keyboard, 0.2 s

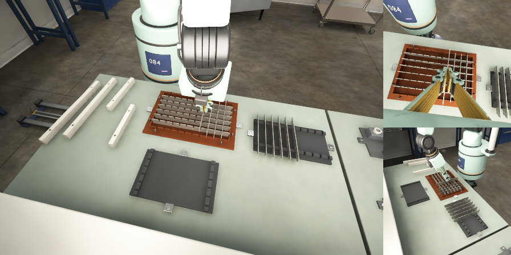R 60 501 484, 8 91 41, 98 0 -20, 1. Camera 581, 2 79 61, 100 -3 0

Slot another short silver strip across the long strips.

> f4 x1
